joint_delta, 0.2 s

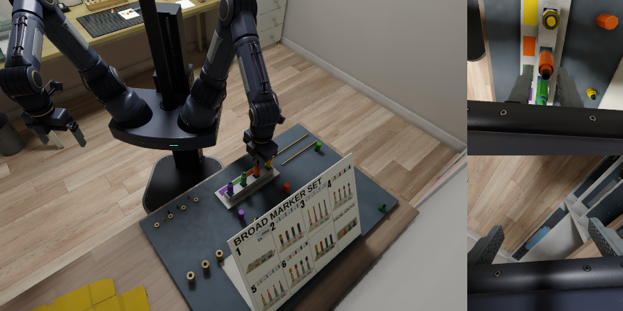R joints -29 8 -16 100 -18 78 18, 390 -200 1077, 0 0 -100, 0 100 0, 110. L joints -18 5 -48 109 -16 59 -67, 336 407 980, 0 0 -100, 72 70 0, 31. Torso joints 495. Base. Camera 905 366 1726, -62 -4 -78, -9 100 2

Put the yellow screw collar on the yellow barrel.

L479481509460489560608500 B500500500
